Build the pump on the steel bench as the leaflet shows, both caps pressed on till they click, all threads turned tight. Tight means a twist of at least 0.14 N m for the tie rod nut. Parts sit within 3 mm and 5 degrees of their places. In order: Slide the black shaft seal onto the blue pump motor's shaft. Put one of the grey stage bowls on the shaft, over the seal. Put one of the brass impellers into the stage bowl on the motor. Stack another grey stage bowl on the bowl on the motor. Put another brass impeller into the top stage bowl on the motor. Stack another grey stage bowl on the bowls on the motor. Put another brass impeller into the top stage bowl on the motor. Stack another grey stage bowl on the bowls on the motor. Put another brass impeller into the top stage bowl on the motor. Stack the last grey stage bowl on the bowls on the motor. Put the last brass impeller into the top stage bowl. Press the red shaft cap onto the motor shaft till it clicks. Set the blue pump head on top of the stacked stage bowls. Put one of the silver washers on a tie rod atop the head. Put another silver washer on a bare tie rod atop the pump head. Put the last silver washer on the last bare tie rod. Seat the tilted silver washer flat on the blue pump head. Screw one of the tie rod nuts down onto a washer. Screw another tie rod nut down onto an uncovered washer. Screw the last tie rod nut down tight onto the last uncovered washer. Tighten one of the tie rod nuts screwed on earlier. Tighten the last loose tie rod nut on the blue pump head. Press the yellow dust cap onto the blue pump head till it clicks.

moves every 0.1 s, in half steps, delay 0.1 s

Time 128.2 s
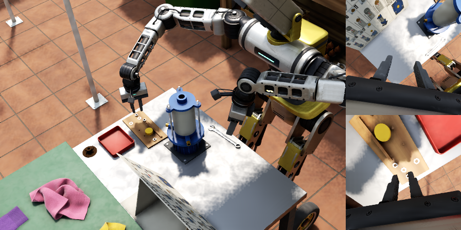C546 R432847594500600500403500475022e471767649 L525780501475597507526500597050e605720471

hold
R500502502500500500500
R500500500
hold
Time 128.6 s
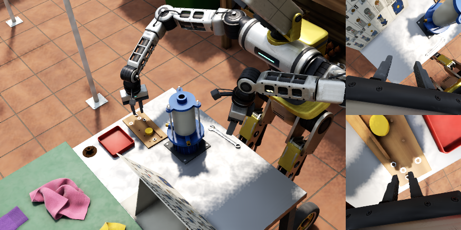C546 R432850596500600500404500473022e472768650 L525779501475597507526500597050e605720471

R500508498
R500522496
R500532496
R500532498
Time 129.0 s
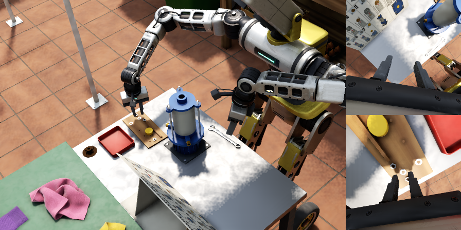C546 R432854595500600500404500473022e471769649 L525779501475597507526500597050e605720471

R502524498
R502518500
R500512500
hold
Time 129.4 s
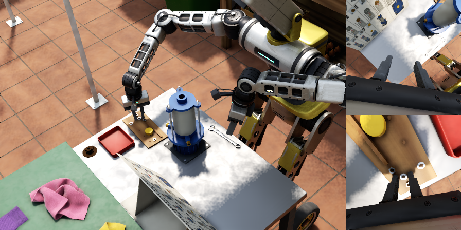C546 R432859595500600500404500473022e471771647 L525779501475597507526500597050e605720471

R500502500500500500497
hold
R500502500500500500497
R500502500500500500497
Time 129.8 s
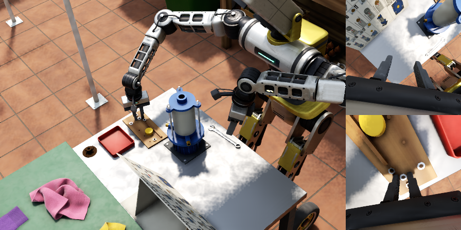C546 R432859595500600500404500473017e471772647 L525779501475597507526500597050e605720471

R500502500500500500497
R500502500500500500497
R500502500500500500497
hold
R500502500500500500497
hold
R500492500
